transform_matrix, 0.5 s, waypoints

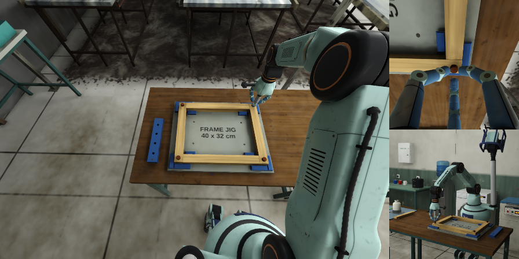R 573 35 80, 0 0 -100, 96 -29 0, 19, tips 0 -17 146, 15 9 146, -15 9 146. Base. Camera 36 224 669, 47 11 -88, 22 -98 0
matrix: 0.292 0.957 0.003 0.573 0.957 -0.292 -0.001 0.035 0.000 0.003 -1.000 0.080; gripper: 0.019; thumb: 0.000 -0.017 0.146; index: 0.015 0.009 0.146; middle: -0.015 0.009 0.146
base: 0.000 0.000 0.000

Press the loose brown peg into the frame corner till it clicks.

matrix: 0.292 0.957 0.004 0.573 0.957 -0.292 -0.001 0.036 0.000 0.004 -1.000 0.080; gripper: 0.004; thumb: 0.000 -0.008 0.146; index: 0.009 0.006 0.146; middle: -0.009 0.006 0.146
